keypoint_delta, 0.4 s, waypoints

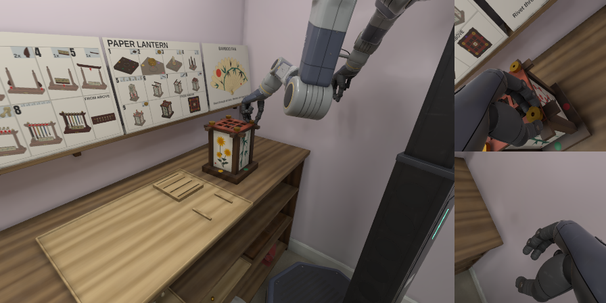R 457 170 947, 0 100 0, 3 0 100, 34, tips 15 23 125, 24 71 126, 6 71 125, -10 40 67, -21 39 60. L 113 267 911, 0 100 0, 80 0 -60, 17, tips 15 -30 124, 24 -62 125, 6 -62 125, -10 -40 65, -21 -39 58. Base. Camera 498, 1 41 91, 100 -3 0

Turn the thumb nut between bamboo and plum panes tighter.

R500500501499499494500500503t500500500i500500500m500500500r500500500l500500499 L500500500486500507515500491t504468486i497516494m499514493r500500496l501500497 B500500500
